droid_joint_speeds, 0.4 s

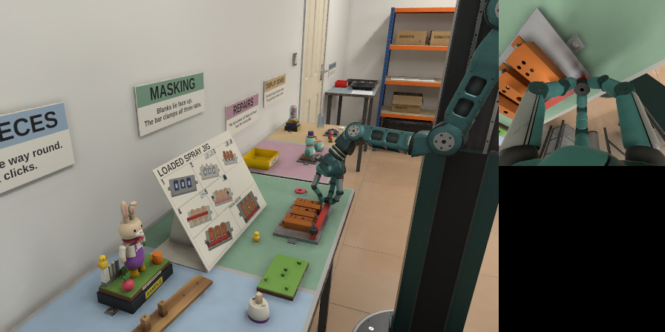R joints 106 8 82 30 -60 133, 26 -398 48, 4 -1 -100, -40 92 -3, 21, tips 0 -19 152, 17 10 152, -17 10 152. Torso joints 811. Base. Camera 1179 -212 601, -86 -36 -36, -39 92 0

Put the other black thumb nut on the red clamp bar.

[-0.14, -0.07, 0.09, -0.60, 0.30, 1.03, 0.95, 0.000, 0.000, 0.000, 0.000, 0.000, 0.000, 0.000, 0.000, 0.000, 0.000, 0.000, 0.000, 0.000]
